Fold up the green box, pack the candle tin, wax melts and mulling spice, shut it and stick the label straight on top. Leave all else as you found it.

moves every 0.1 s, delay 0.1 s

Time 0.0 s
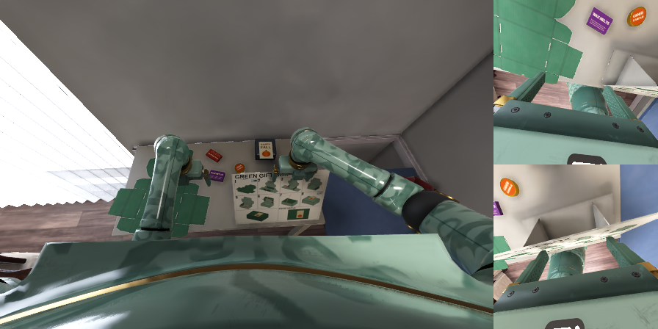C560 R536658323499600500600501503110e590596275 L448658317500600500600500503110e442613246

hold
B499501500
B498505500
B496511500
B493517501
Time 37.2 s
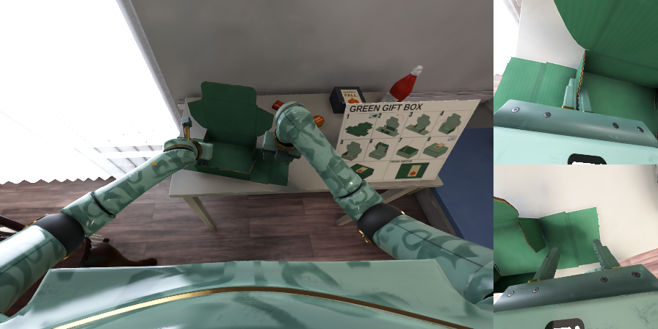C560 R521637330495599512598507482072e568604271 L460645351512574566598500483002e403598263

R513517498494500499500
R506509500
hold
hold
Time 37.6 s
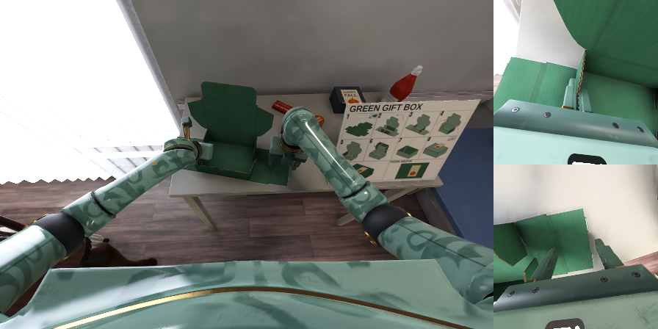C560 R526643329496600505598505481072e571604271 L460645351512574566598500483002e403598263

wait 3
R499501502
hold
R499501502
hold
hold
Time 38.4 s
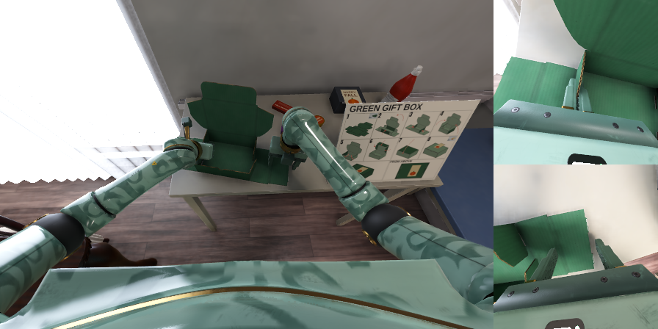C560 R526643330496600505598505481072e571604271 L460645351512574566598500483002e403598263

R499506501498500500500
R498512501497500500500
R496511501497500500500
R494508502
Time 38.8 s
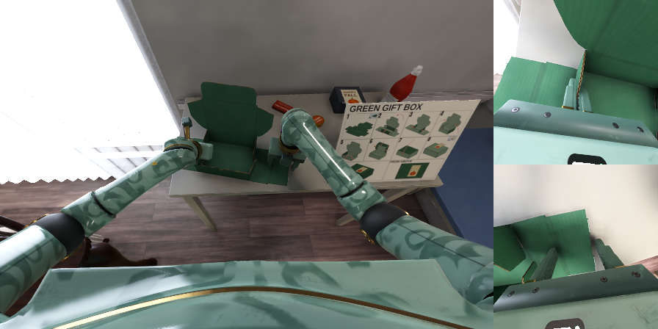C560 R526646330496600502598504481072e570604271 L460645351512575566598500483002e403598263

R491504502
R489502503 L497516499
R491500503499500496500
R493498503499500492500
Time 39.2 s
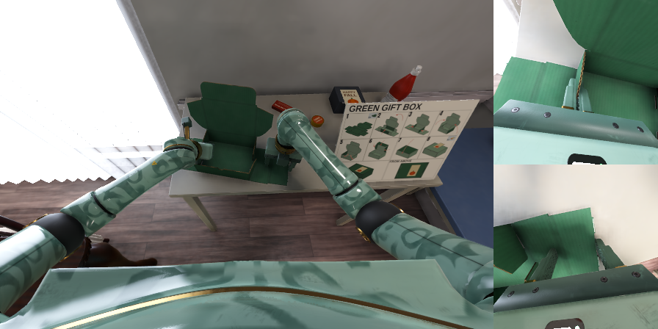C560 R523647331498600501598502481072e568603273 L459646351512575566598500483002e402598264

R491493504503500491500
R490487505508500494500
R488483505511499502500
R487482504513499510494
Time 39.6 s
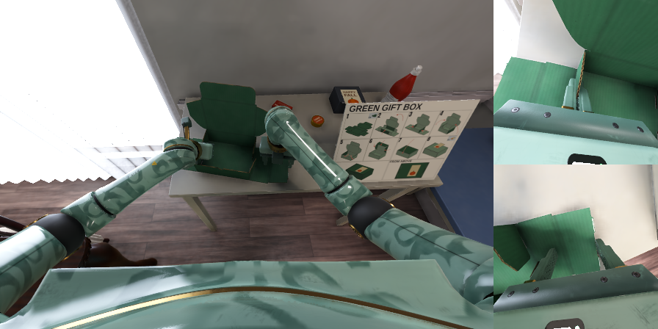C560 R522643331510599508598492481074e564602275 L459646351511575566599500484002e403599263

R487484504513500515500
R487487504511500516481
R488492505509500514500
R486500505508500510476
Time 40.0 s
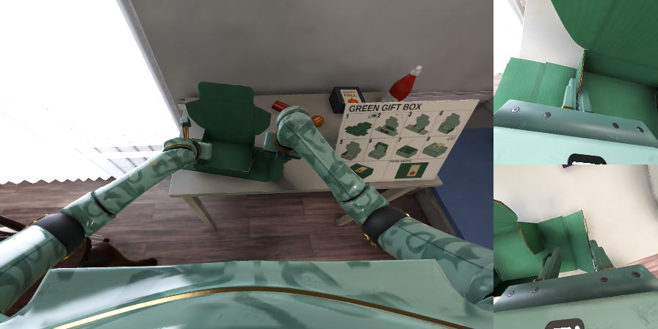C560 R520635333494597525598511481052e571604271 L458646352510575566599501484002e403599264

R489507505506501501500
R491517505503501492486
R494520505502500489500
R498524505501500490484
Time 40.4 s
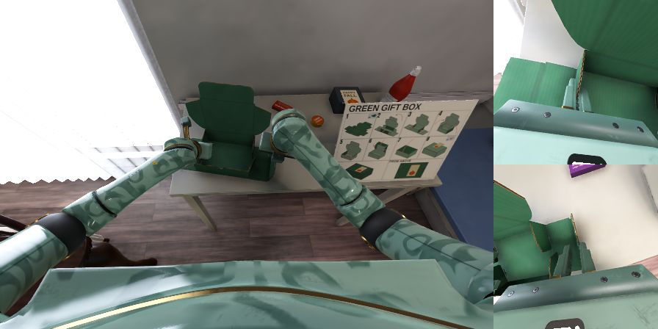C560 R518633334500594533598507481016e570605270 L458646352510574566599501485002e403599265

R501511505501500495500
R502503502
hold
hold
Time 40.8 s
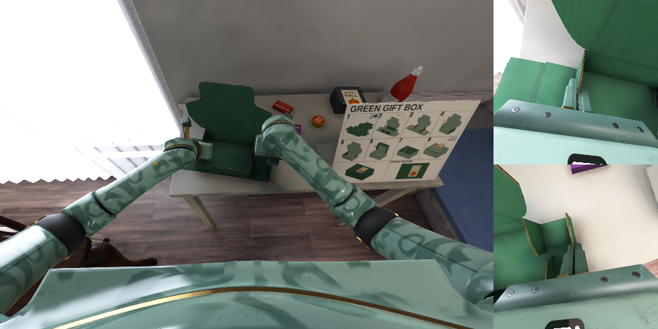C560 R518637334506594533598500483001e567605270 L459646351510575566599501485002e403599263

R501497502
R499488502501502499500
R493478504e487498506
R486472505
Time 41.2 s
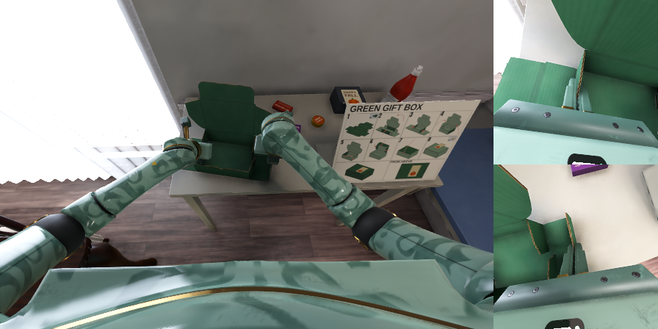C560 R517634334506594533598500483001e566605270 L458646351510575566599501485002e403599263

R477474507
R472479509
R469484508
R477494507
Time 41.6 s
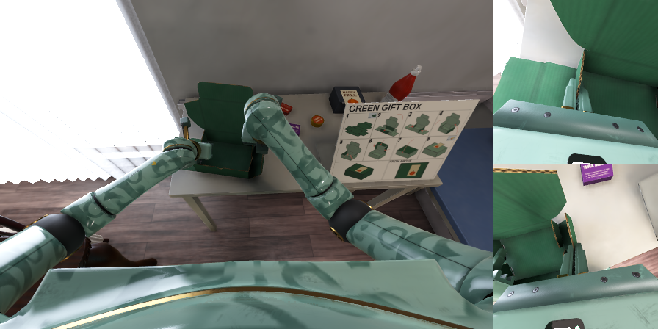C560 R508623336509594532598497482002e553603274 L458646351509575566599501485002e403599263

R487501505
hold
hold
hold
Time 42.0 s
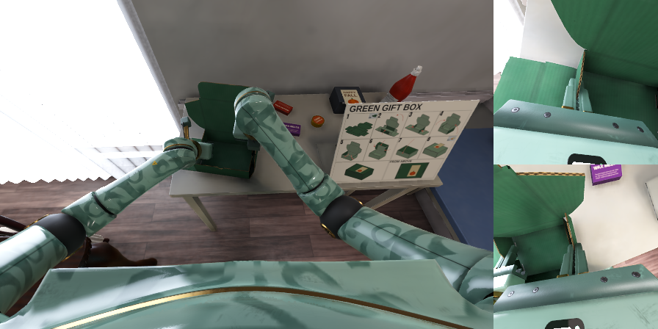C560 R504621336508594533598498483002e548602275 L458646352509575566599501485002e403599264

hold
R500501502500500500500
hold
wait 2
R500501501500500500500
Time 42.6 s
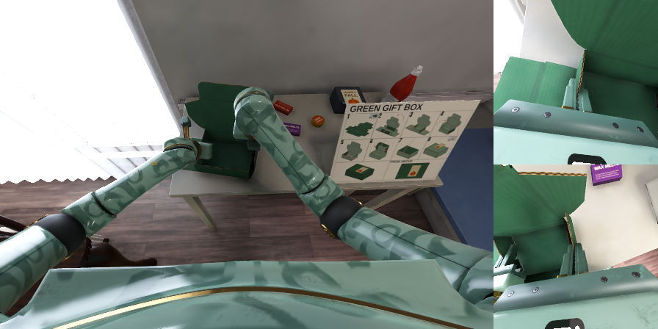C560 R504621336508594533599497484001e548602275 L458646351509575566599501485002e403599263

hold
hold
hold
R499501502500501501524
hold
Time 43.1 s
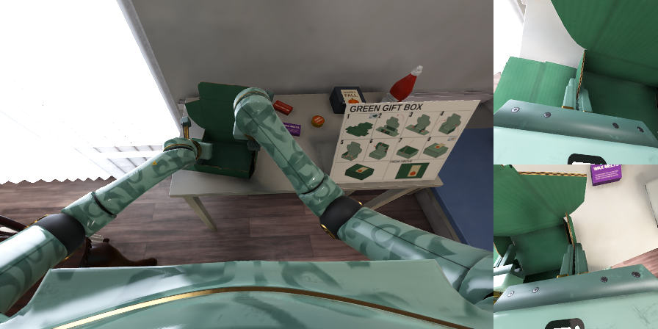C560 R504621336508594533599497484001e548602275 L458646351510575566599501485002e403599263

hold
hold
R502500502500500501500
R508503505502501506500
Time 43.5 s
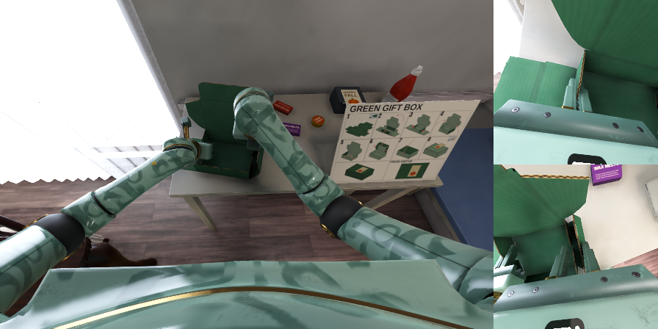C560 R504621336508594533599497483025e548602275 L459646351510575565599500484002e403599263

R516504509503501510500
R527503512502499513500
R533501513502497516500
R535501508503497517500
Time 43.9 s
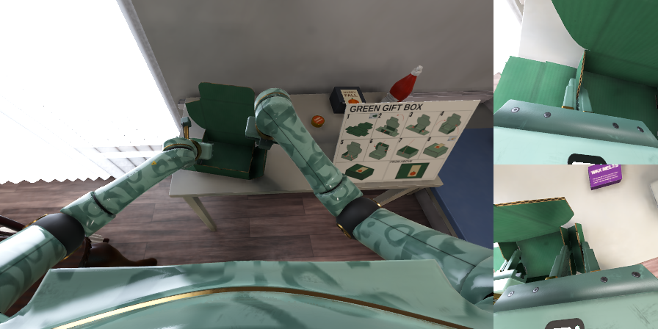C560 R511622339496593536598511483025e560603274 L459646351510575565599500484002e403598263

R534503502503498517500
R531505499502499518500
R528509497502500518510
R520517498503500518500
